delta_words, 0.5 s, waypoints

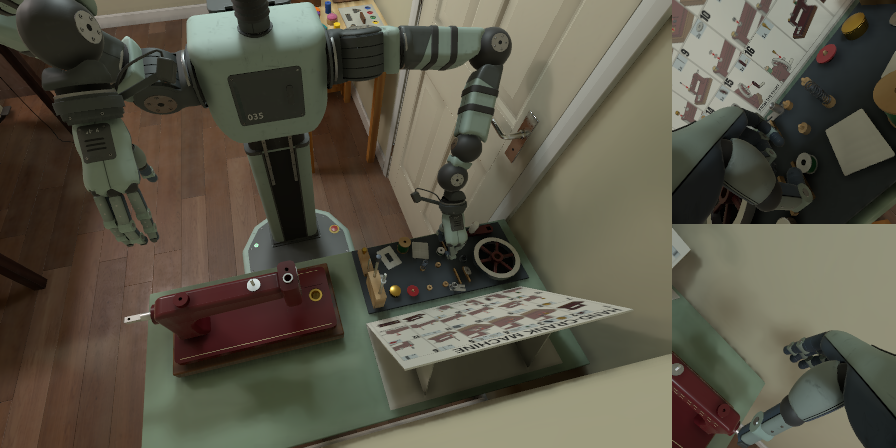R -246 370 263, 0 100 0, 24 0 -97, 81, tips 13 -10 103, 18 89 104, 3 90 105, -11 90 102. L 288 812 434, 0 100 -1, -21 1 98, 18, tips 14 -18 90, 14 -60 91, 5 -36 63, -8 -34 55. Base. Camera 849, 0 85 53, 100 0 0

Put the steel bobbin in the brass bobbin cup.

R near 1 tipaway 0 L left 1 down 27 away 1 tipaway 0 close 1t500500501i500499500m500500500r500500501 B500500500
